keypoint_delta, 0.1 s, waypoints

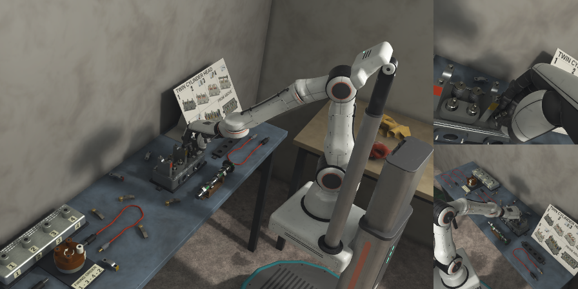R 2 1197 1584, -22 97 10, -64 -22 74, 11, tips 22 52 176, 33 85 178, 8 84 178, -14 57 87, -30 57 78. Base. Camera 2146, 5 59 81, 100 -9 0

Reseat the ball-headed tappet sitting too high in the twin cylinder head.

R500500500493497509508502492t501513496i499494498m500493497r500501497l500501498
